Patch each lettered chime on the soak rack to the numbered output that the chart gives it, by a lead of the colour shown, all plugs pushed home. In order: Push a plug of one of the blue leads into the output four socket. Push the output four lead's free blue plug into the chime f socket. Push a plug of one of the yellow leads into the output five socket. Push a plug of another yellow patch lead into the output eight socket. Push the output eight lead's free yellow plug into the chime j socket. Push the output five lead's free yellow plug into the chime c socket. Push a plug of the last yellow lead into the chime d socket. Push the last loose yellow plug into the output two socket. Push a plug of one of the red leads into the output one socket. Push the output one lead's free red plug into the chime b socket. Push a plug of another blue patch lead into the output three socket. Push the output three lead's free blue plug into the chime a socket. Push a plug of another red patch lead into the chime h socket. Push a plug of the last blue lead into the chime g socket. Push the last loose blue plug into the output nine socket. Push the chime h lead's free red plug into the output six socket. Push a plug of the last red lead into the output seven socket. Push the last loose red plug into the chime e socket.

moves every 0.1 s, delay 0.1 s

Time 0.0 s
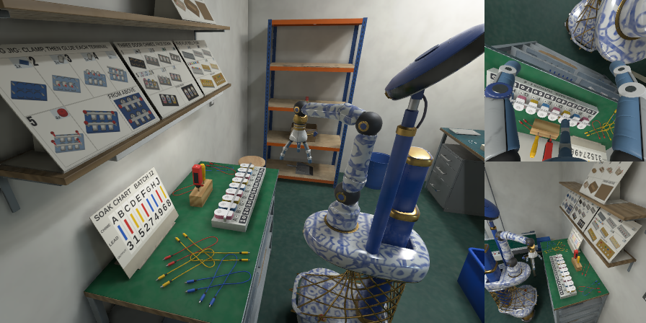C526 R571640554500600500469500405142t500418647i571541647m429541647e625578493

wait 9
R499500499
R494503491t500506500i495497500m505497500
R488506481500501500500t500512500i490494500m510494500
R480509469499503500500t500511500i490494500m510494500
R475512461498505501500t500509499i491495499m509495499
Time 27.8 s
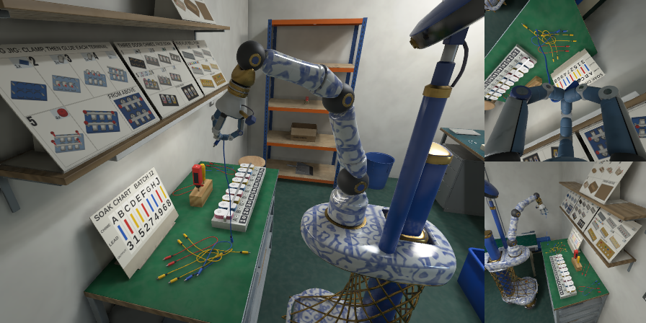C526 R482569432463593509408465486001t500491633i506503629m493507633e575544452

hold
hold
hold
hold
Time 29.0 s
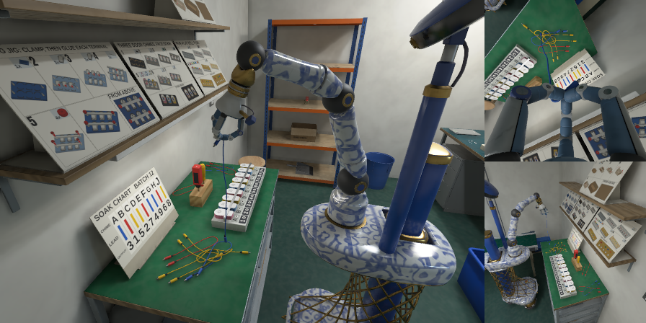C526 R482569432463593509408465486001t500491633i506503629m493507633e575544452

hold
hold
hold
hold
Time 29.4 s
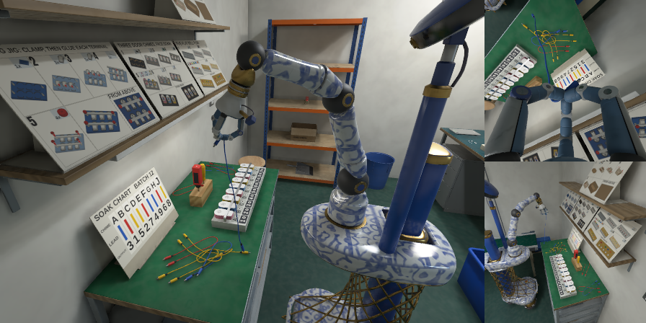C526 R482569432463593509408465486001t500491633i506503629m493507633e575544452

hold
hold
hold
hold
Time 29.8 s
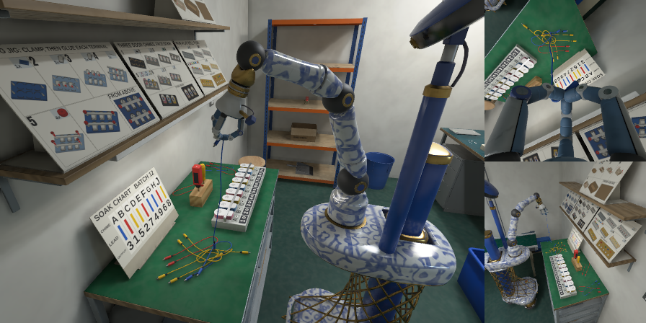C526 R482569432463593509408465486001t500491633i506503629m493507633e575544452

hold
hold
hold
hold
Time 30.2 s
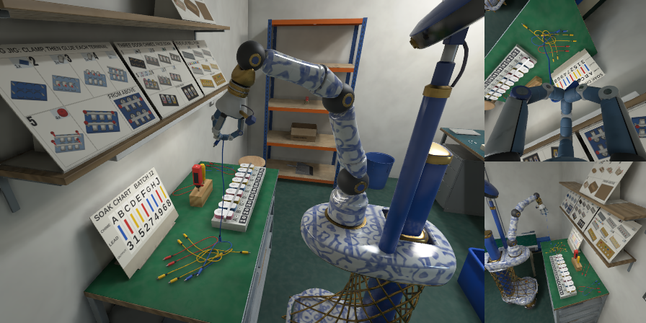C526 R482569432463593509408465486001t500491633i506503629m493507633e575544452

hold
hold
hold
hold
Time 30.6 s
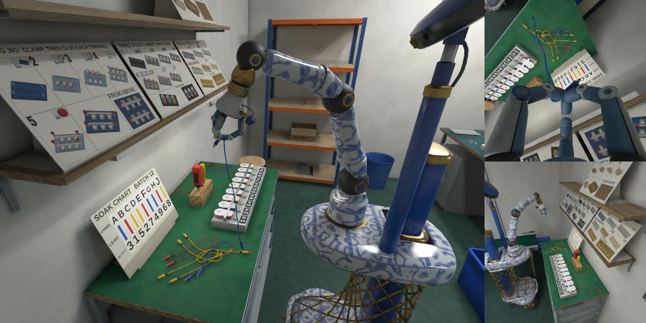C526 R482569432463593509408465486001t500491633i506503629m493507633e575544452

hold
hold
hold
hold
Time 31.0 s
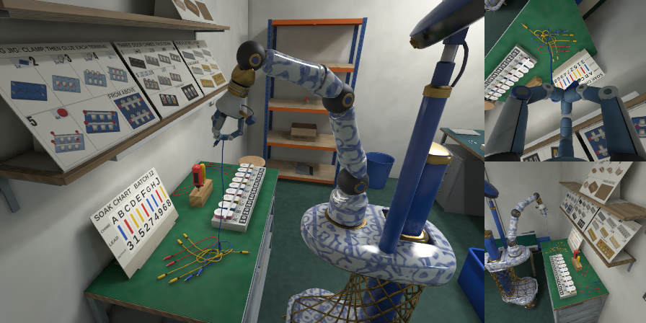C526 R482569432463593509408465486001t500491633i506503629m493507633e575544452

hold
hold
hold
hold
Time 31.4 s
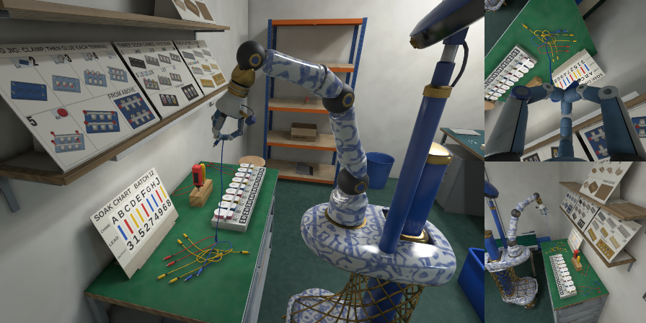C526 R482569432463593509408465486001t500491633i506503629m493507633e575544452

hold
hold
hold
hold
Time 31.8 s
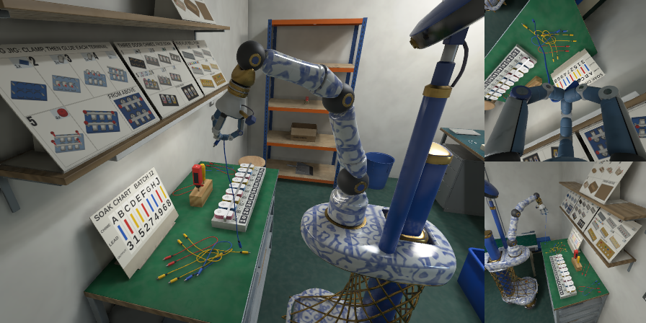C526 R482569432463593509408465486001t500491633i506503629m493507633e575544452

hold
hold
hold
hold
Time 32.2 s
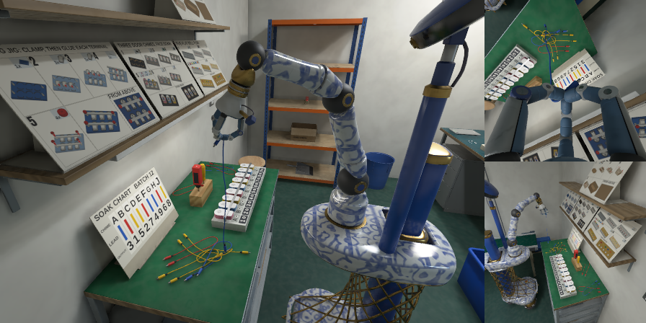C526 R482569432463593509408465486001t500491633i506503629m493507633e575544452

hold
hold
hold
hold
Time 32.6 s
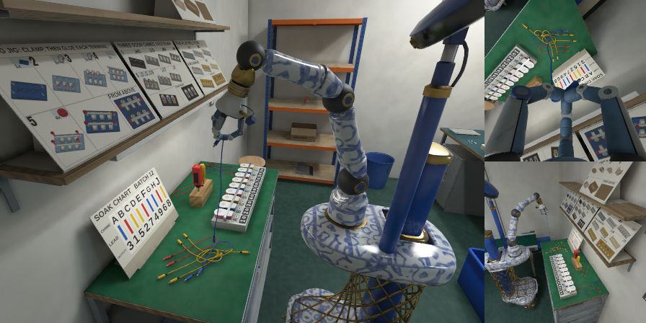C526 R482569432463593509408465486001t500491633i506503629m493507633e575544452

hold
hold
hold
hold
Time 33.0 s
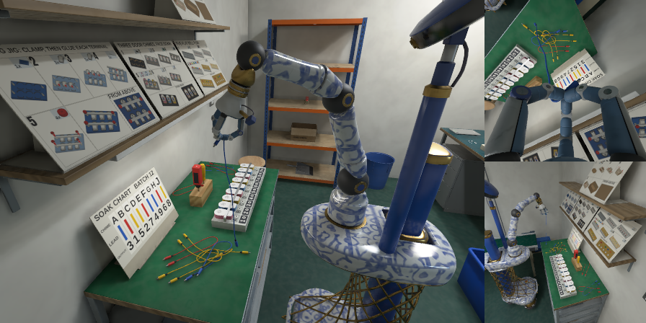C526 R482569432463593509408465486001t500491633i506503629m493507633e575544452

hold
hold
hold
hold
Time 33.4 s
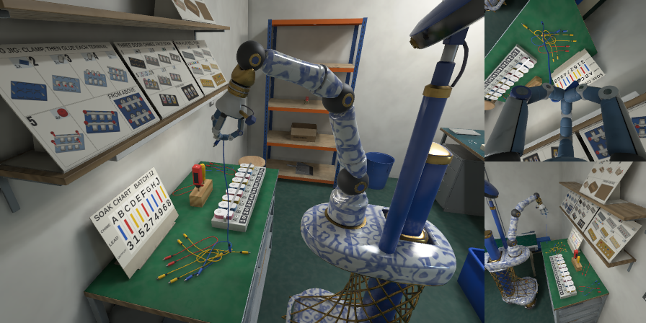C526 R482569432463593509408465486001t500491633i506503629m493507633e575544452

R500500496
R500500491
R500501486
R499503483
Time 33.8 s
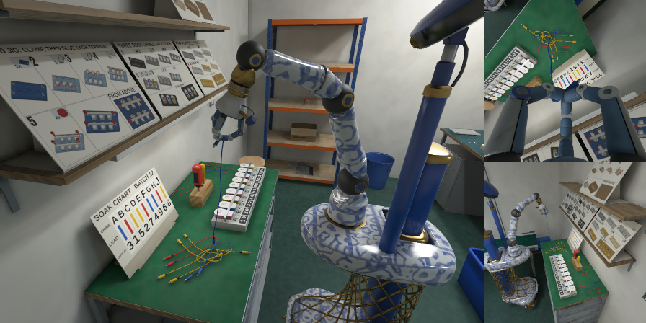C526 R482569430463593509408465486001t500491633i506503629m493507633e574544451

R499508482
R499512482
R500515485
R500515487
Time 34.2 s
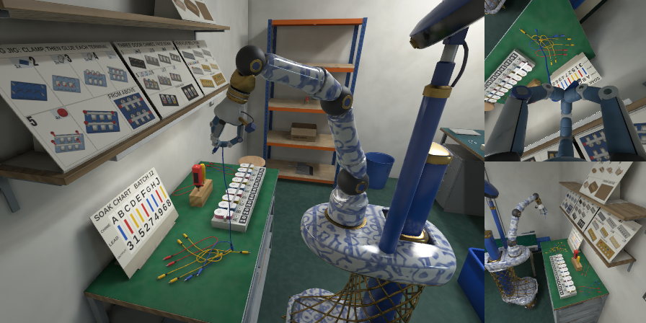C526 R481573423463593509408465486001t500491633i506503629m493507633e573545449

R500513486
R500511484
R500512482
R499513482
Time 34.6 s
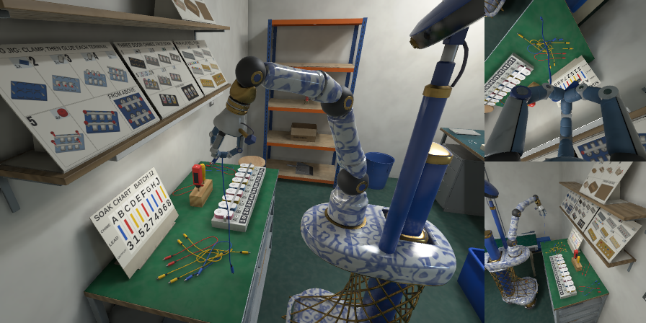C526 R481579416463593509407465486001t500491633i506503629m493507633e572545447

R499513486
R500513491
R501512496
R501510499
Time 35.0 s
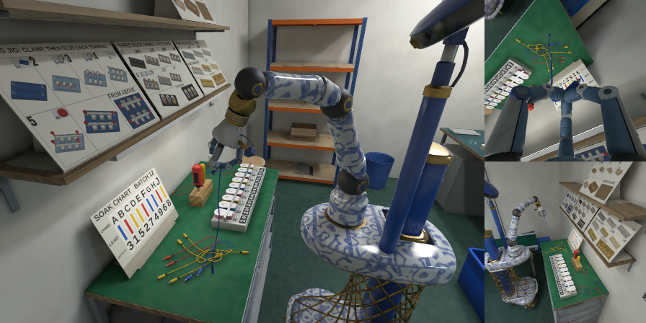C526 R481584411463593509407465486001t500491633i506503629m493507633e572546446

R500506500
hold
hold
hold
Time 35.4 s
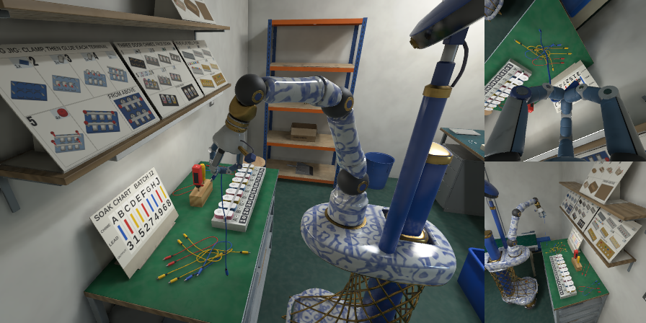C526 R481587411463593509408465485001t500491633i506503629m493507633e572545446

hold
hold
hold
hold
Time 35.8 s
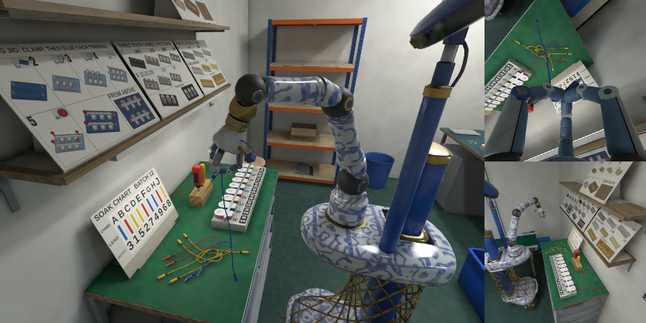C526 R481586411463593509408465485001t500491633i506503629m493507633e572545446

hold
hold
hold
hold
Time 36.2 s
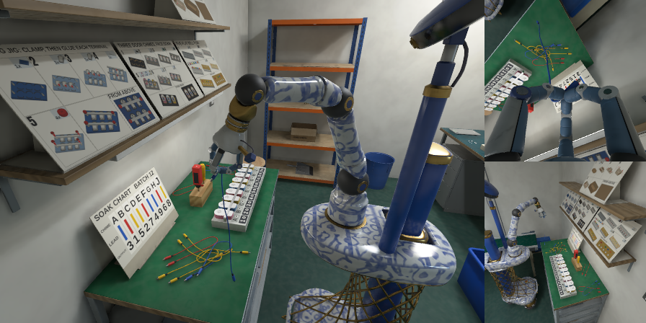C526 R481586411463593509408465485001t500491633i506503629m493507633e572545446

hold
hold
hold
hold
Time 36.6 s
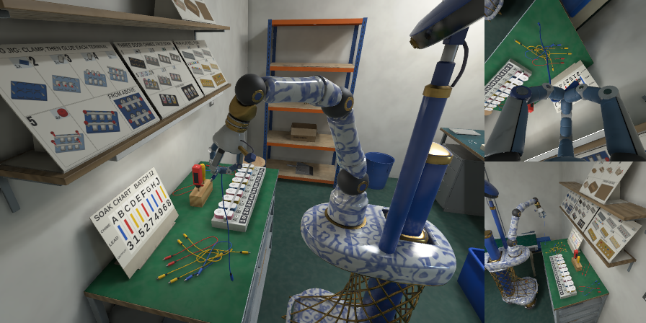C526 R481586411463593509408465485001t500491633i506503629m493507633e572545446

hold
hold
hold
hold
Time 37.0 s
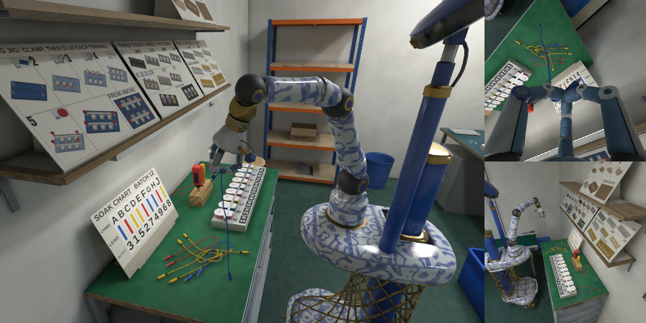C526 R481586411463593509408465485001t500491633i506503629m493507633e572545446

hold
hold
hold
hold
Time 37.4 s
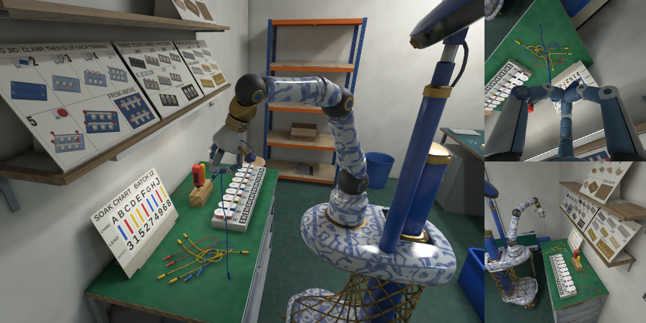C526 R481586411463593509408465485001t500491633i506503629m493507633e572545446

hold
hold
hold
hold
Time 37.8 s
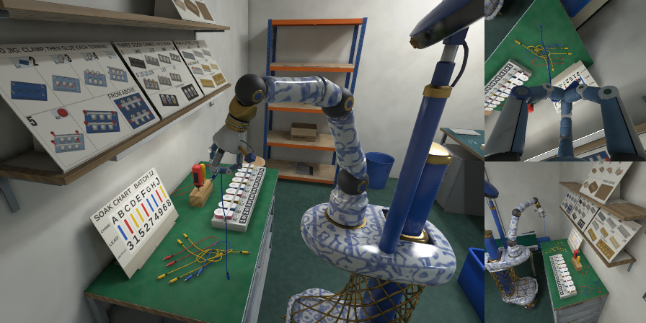C526 R481586411463593509408465485001t500491633i506503629m493507633e572545446

hold
hold
hold
hold
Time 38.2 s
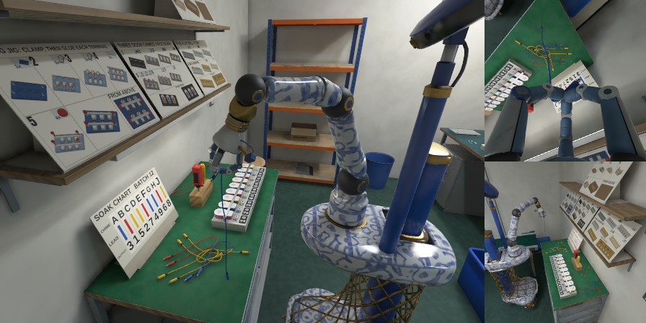C526 R481586411463593509408465485001t500491633i506503629m493507633e572545446

hold
hold
hold
hold
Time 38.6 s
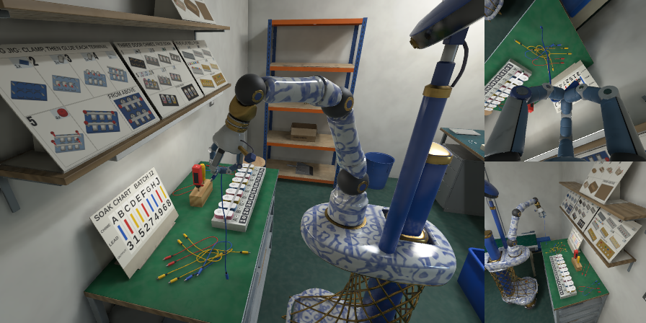C526 R481586411463593509408465485001t500491633i506503629m493507633e572545446

hold
hold
hold
R503505513
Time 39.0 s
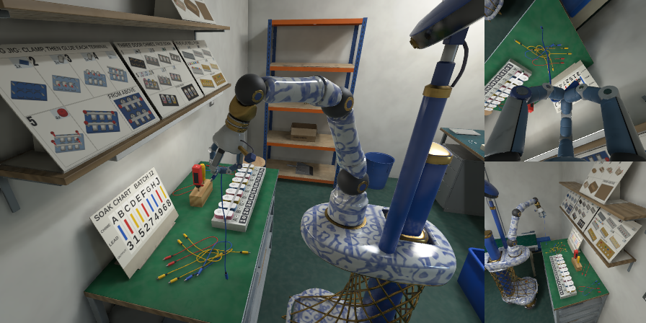C526 R481586411463593509408465485001t500491633i506503629m493507633e572545446

R507510528
R511514543
R513516550
R514518555
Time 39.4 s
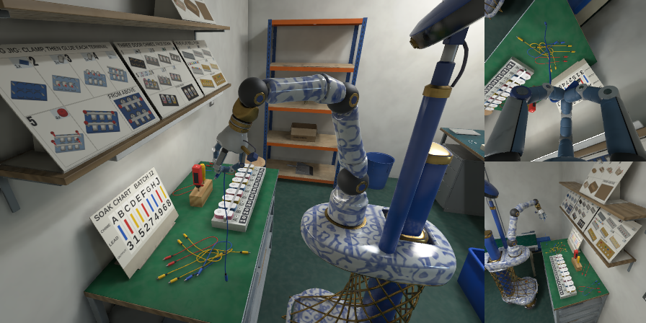C526 R484591424463592509408464485001t500491632i506503629m493507633e582541453

R514518556
R514518555
R514521554
R513527551
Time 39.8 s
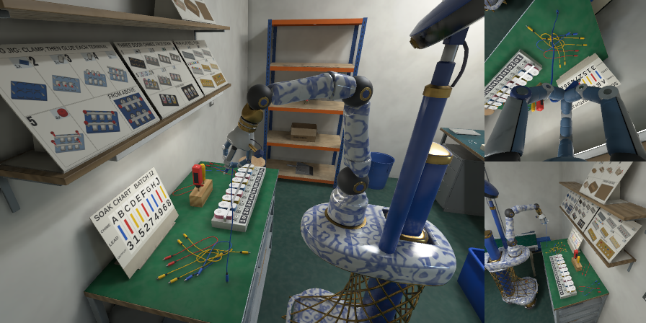C526 R490599446463592509408464485001t500491633i506503629m493507633e594539458

R512533547
R510540539
R508547532
R506553523
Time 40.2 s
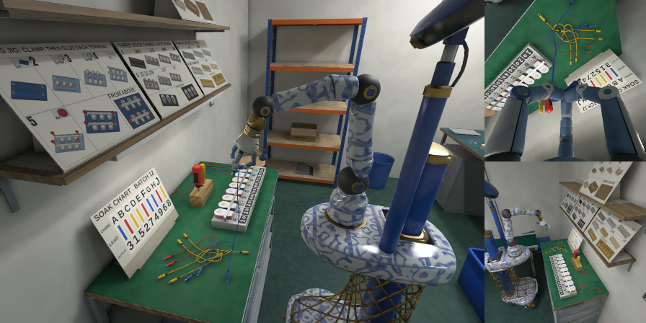C526 R495614465463593509408465485001t500491633i506503629m493507633e597538460

R504555517
R503551511
R502543507
R502525503
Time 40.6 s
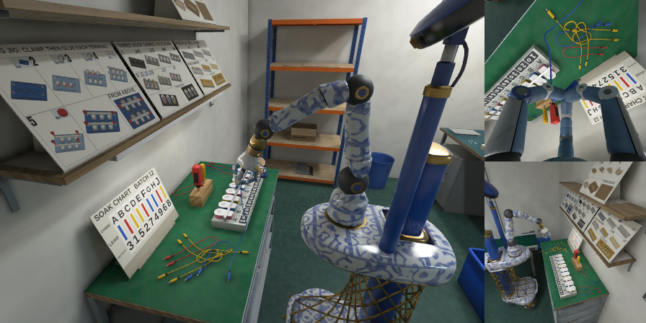C526 R496638471464593509407465485001t500491633i506503629m493507633e590539461

R501509501
hold
hold
hold
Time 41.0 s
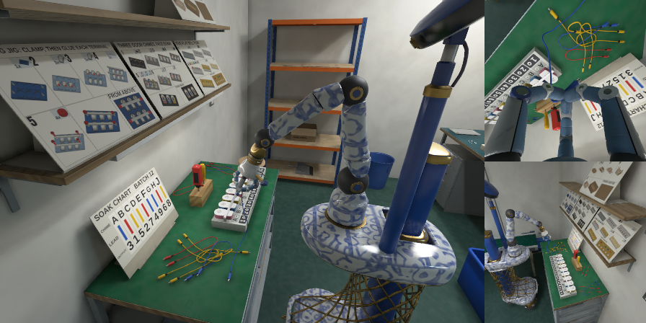C526 R496640472463593509408465485001t500491633i506503629m493507633e589539461

hold
hold
R502497507
R504495516501500499500
R507501529504500498500
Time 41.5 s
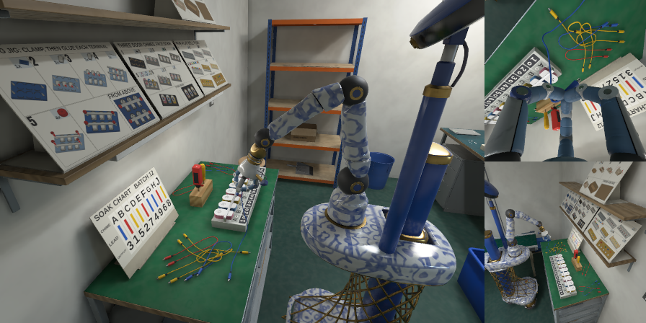C526 R497640474464593509407465485001t500491633i506503629m493507633e589539461

R508509539508499497500
R510514543513498494500
R511515544516498492500
R511515543517499492500
